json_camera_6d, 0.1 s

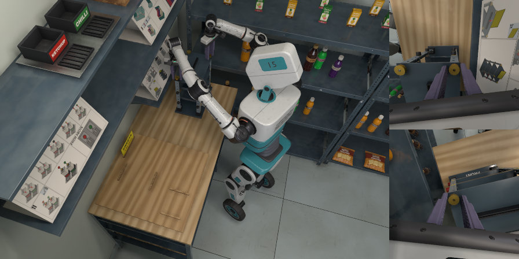R 93 -469 1976, 0 55 83, -64 64 -42, 34. L -104 -315 1876, 1 55 83, -99 -13 10, 34. Base. Camera 1727, -1 -55 -83
{"right": {"position": [0.093, -0.469, 1.976], "rotation": [0.769, 0.532, -0.355, -0.639, 0.643, -0.421], "gripper": 0.034}, "left": {"position": [-0.104, -0.315, 1.876], "rotation": [-0.168, 0.824, -0.541, -0.986, -0.133, 0.104], "gripper": 0.034}, "base": [0.000, 0.000, 0.000]}

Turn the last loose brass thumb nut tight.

{"right": {"position": [0.093, -0.470, 1.977], "rotation": [0.908, 0.347, -0.235, -0.419, 0.759, -0.499], "gripper": 0.000}, "left": {"position": [-0.104, -0.315, 1.876], "rotation": [0.093, 0.831, -0.548, -0.996, 0.085, -0.040], "gripper": 0.000}, "base": [0.000, 0.000, 0.000]}
